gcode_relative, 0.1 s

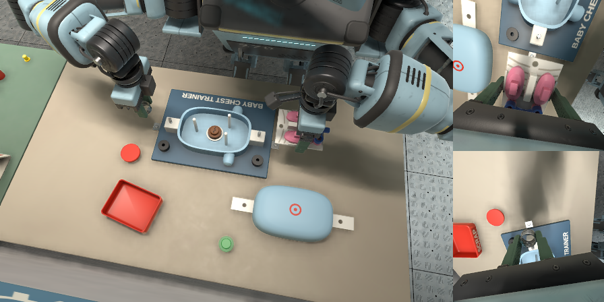R 353 -297 107, 1 0 -100, -100 1 -1, 30. L 357 85 113, 0 1 -100, -100 1 0, 90. Base. Camera 692 -25 741, -37 -8 -92, -17 99 -2

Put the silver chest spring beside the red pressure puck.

T1 G91 G1 X-0.1 Y-10.4 Z-15.9 A0.0 B0.0 C0.0 S26.1
T2 G91 G1 X0.0 Y0.0 Z0.0 A0.0 B0.0 C0.0 S87.8
